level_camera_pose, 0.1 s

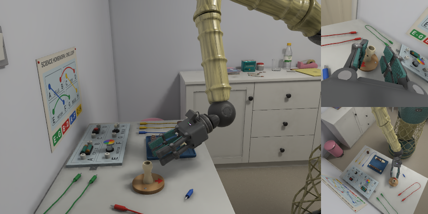R -13 368 724, -86 36 -37, -42 -6 91, 44. Camera 465, -1 30 95, 100 3 0
R497592431414536463458494591044

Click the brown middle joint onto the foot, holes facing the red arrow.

R500591438422547459448488585041
